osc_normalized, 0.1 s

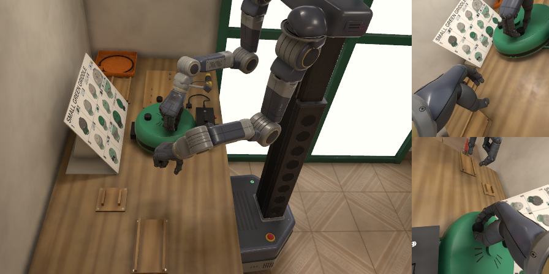R 413 33 121, 0 0 -100, 64 77 -1, 20, tips 14 29 124, 24 64 126, 6 64 125, -10 41 57, -22 41 52. L 455 279 163, 0 0 -100, -72 70 0, 41, tips 15 -19 125, 24 -74 125, 6 -75 125, -10 -40 66, -21 -39 59. Base. Camera 544 1090 1092, -17 -70 -69, -98 17 8

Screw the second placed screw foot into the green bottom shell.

[0.000, -0.005, -0.001, 0.000, 0.000, -0.257, 0.89, 0.000, 0.000, 0.000, -0.003, -0.006, 0.000, 0.001, -0.006, -0.003, 0.002, 0.011, -0.005, -0.003, 0.011, -0.009, 0.000, 0.000, 0.000, 0.000, 0.000, 0.000, 0.14, 0.000, 0.000, 0.000, 0.000, 0.000, 0.000, 0.000, 0.000, 0.000, 0.000, 0.000, 0.000, 0.000, 0.000, 0.000, 0.000, 0.000, 0.000]
